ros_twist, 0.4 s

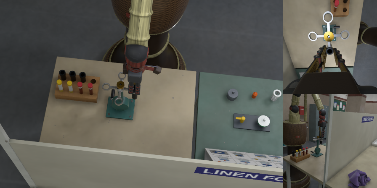R 548 192 231, 0 0 -100, -93 -36 0, 26. Camera 1308 532 1908, -40 -16 -90, -45 89 4

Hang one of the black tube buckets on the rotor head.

twist: {linear: {x: 0.001, y: -0.001, z: -0.001}, angular: {x: 0.00, y: 0.00, z: 0.00}}
gripper: {position: 0.036}
